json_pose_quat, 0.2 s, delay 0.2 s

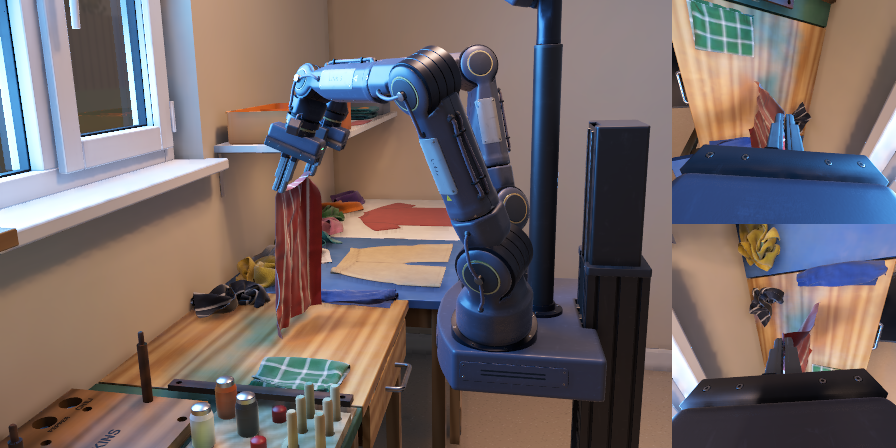R 499 -150 1121, 38 0 -92, -92 0 -38, 3. L 499 70 1121, 39 0 -92, 92 1 39, 3. Base. Camera 41 1355 1353, 25 -94 -23, -97 -25 -4
{"right": {"position": [0.499, -0.150, 1.121], "rotation": [0.140, -0.693, 0.694, -0.138], "gripper": 0.003}, "left": {"position": [0.499, 0.070, 1.121], "rotation": [0.142, 0.690, 0.696, 0.141], "gripper": 0.003}, "base": [0.000, 0.000, 0.000]}

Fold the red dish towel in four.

{"right": {"position": [0.461, -0.154, 1.097], "rotation": [0.117, -0.697, 0.698, -0.115], "gripper": 0.005}, "left": {"position": [0.462, 0.067, 1.097], "rotation": [0.120, 0.694, 0.700, 0.118], "gripper": 0.005}}
